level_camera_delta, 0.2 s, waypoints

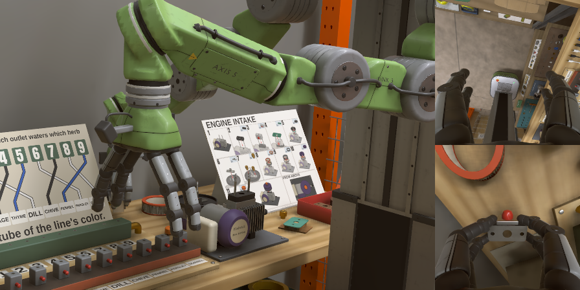R -245 580 1916, 0 100 0, 33 0 -94, 32, tips 19 -24 145, 18 24 145, -18 37 147, -18 -38 147. L -85 306 959, 0 100 0, -79 0 61, 126, tips 18 74 147, 18 -74 147, -18 -74 147, -18 74 147. Base. Camera 635, 1 21 98, 100 -5 0

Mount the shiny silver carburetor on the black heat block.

R500498500500500500485t499505499i500489497m500479495r500523495 L500500500 B500500500
